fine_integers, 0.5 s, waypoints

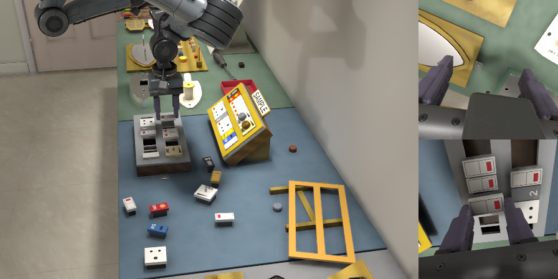R 236 -111 91, 0 0 -100, -100 2 0, 43. L 293 357 151, 10 14 -99, 14 -98 -12, 94. Base. Camera 80 -1340 789, 19 82 -54, 97 -22 0
23624,-11064,9082,22029,-22383,-33,4278,29264,35688,15141,-29982,-1947,-1618,9357,0,0,0

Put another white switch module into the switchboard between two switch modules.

24085,-10400,8259,21536,-22859,-33,3077,29246,35660,15138,-29994,-1949,-1618,9357,-6,2,0
